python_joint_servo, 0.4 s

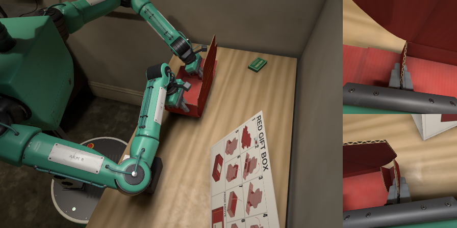R joints 67 12 -77 100 42 -100 95, 595 32 118, 44 -6 -90, -29 -96 -7, 3. L joints 81 54 -107 97 54 -39 49, 685 300 26, 55 -15 -82, -25 -97 1, 2. Torso joints 610. Base. Camera 618 -581 905, -9 59 -80, 100 3 -8
right.servo_j([1.177, 0.212, -1.344, 1.737, 0.736, -1.748, 1.666])
right.gripper.move(0.003)
left.servo_j([1.422, 0.938, -1.871, 1.697, 0.941, -0.689, 0.849])
left.gripper.move(0.002)
torso.move(0.610)
base.move(0.000, 0.000, 0.000)

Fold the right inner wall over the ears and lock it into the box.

right.servo_j([1.249, 0.042, -1.389, 1.544, 0.744, -1.847, 1.612])
right.gripper.move(0.000)
left.servo_j([1.405, 0.931, -1.872, 1.689, 0.902, -0.684, 0.874])
left.gripper.move(0.000)
